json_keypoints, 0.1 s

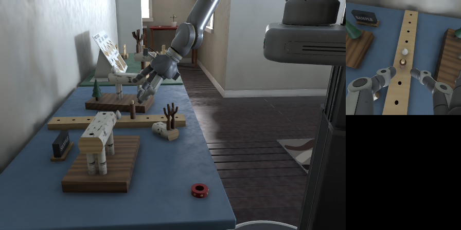R 584 -38 116, 57 30 -77, 47 -88 0, 31, tips 0 -29 176, 30 125 157, 0 26 178, -30 125 157. Camera 164 927 438, 28 -89 -36, -96 -30 0
{"arm": {"points": [515.7, -73.3, 207.8, 571.6, -14.9, 115.4, 595.7, -60.4, 115.6], "thumb": [0.0, -28.7, 175.9], "index": [30.3, 124.7, 157.0], "middle": [0.0, 26.0, 177.7], "ring": [-30.3, 124.6, 157.0]}}

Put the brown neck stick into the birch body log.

{"arm": {"points": [517.2, -71.8, 204.7, 573.1, -13.6, 112.2, 597.2, -58.9, 112.5], "thumb": [0.0, -28.9, 175.9], "index": [30.3, 124.2, 157.2], "middle": [0.0, 26.1, 177.6], "ring": [-30.3, 124.9, 156.8]}}
